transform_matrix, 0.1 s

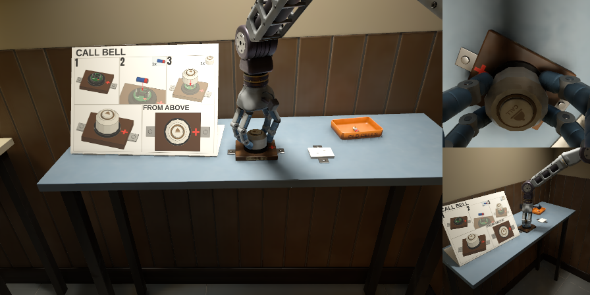R 881 279 44, 0 0 -100, -48 88 0, 42, tips 18 -29 146, 18 29 146, -18 30 146, -18 -29 146. Camera 121 320 456, 86 6 -50, 4 -100 -5
matrix: -0.877 -0.480 0.002 0.881 -0.480 0.877 -0.002 0.279 0.000 -0.003 -1.000 0.044; gripper: 0.042; thumb: 0.018 -0.029 0.146; index: 0.018 0.029 0.146; middle: -0.018 0.030 0.146; ring: -0.018 -0.029 0.146

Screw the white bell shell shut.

matrix: -0.989 -0.151 0.001 0.881 -0.151 0.989 -0.003 0.279 0.000 -0.003 -1.000 0.044; gripper: 0.023; thumb: 0.018 0.003 0.133; index: 0.018 -0.015 0.125; middle: -0.018 -0.014 0.125; ring: -0.018 0.015 0.125
